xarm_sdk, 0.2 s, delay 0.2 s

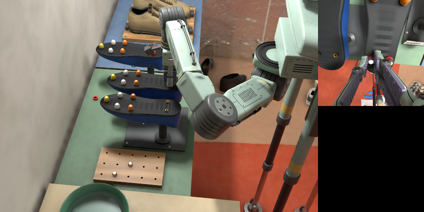R 556 -29 960, 0 1 -100, 10 -100 -1, 14. Base. Camera 467 1027 1869, 9 -71 -70, -99 -12 0
arm.set_servo_cartesian([555.6, -28.8, 959.8, -179.6, -0.1, 5.7])
arm.set_gripper_position(96)
base.move(0.0, 0.0, 0.0)

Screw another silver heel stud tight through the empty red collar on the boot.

arm.set_servo_cartesian([554.7, -30.1, 959.8, -179.7, 0.3, -44.8])
arm.set_gripper_position(0)
base.move(-0.1, 0.1, 0.0)
